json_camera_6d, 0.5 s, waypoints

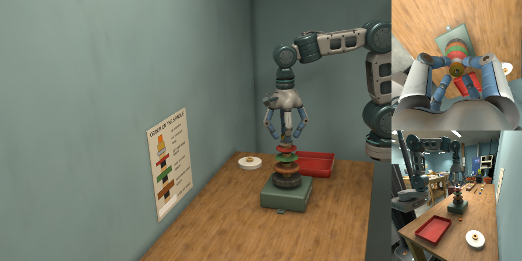R 303 11 1398, 9 94 32, 7 -32 94, 46, tips 0 -32 158, 32 0 158, 0 32 158, -32 0 157. Base. Camera 724, -8 -94 -32
{"arm": {"position": [0.303, 0.011, 1.398], "rotation": [-0.994, 0.061, 0.090, 0.065, -0.324, 0.944], "gripper": 0.046, "thumb": [0.000, -0.032, 0.158], "index": [0.032, 0.000, 0.158], "middle": [0.000, 0.032, 0.158], "ring": [-0.032, 0.000, 0.157]}, "base": [0.000, 0.000, 0.000]}

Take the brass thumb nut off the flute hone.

{"arm": {"position": [0.303, 0.011, 1.398], "rotation": [-0.600, -0.201, 0.774, 0.795, -0.255, 0.550], "gripper": 0.045, "thumb": [0.000, -0.031, 0.157], "index": [0.032, 0.000, 0.157], "middle": [0.000, 0.031, 0.157], "ring": [-0.031, 0.000, 0.157]}, "base": [0.000, 0.000, 0.000]}
